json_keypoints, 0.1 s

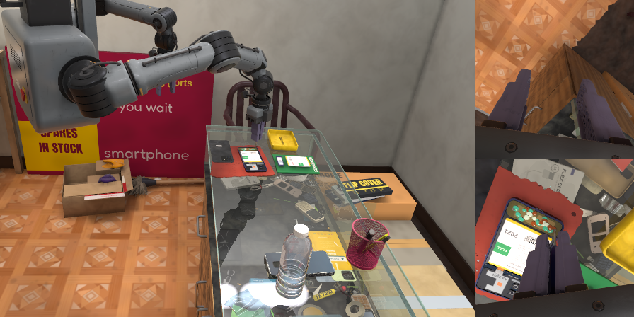R 631 -172 1020, 1 0 -100, 96 27 1, 9. L 472 250 1061, 0 0 -100, 100 0 0, 50. Base. Camera -260 -1246 1723, 52 69 -50, 82 -56 9
{"right": {"points": [630.2, -171.4, 1140.0, 616.9, -175.5, 1019.9, 644.9, -167.7, 1020.1]}, "left": {"points": [472.1, 250.1, 1181.5, 507.2, 250.4, 1061.4, 437.0, 250.3, 1061.5]}, "base": [0.0, 0.0, 0.000]}

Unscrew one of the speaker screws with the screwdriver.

{"right": {"points": [631.4, -171.0, 1138.0, 622.0, -175.4, 1018.0, 640.5, -167.9, 1017.9]}, "left": {"points": [471.9, 250.3, 1181.3, 506.9, 250.7, 1061.2, 436.6, 250.5, 1061.3]}, "base": [-0.1, 0.0, 0.000]}
